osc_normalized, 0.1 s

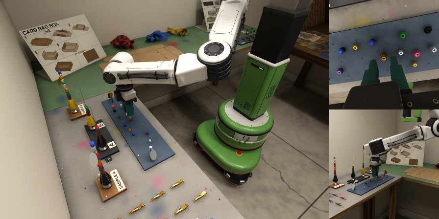R 810 -49 887, 0 0 -100, 0 -100 0, 24. Base. Camera 1029 573 1447, -42 -63 -65, -84 55 0

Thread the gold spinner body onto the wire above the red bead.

[-0.003, 0.000, -0.021, 0.000, 0.000, 0.000, 0.48, 0.000, 0.000, 0.000]
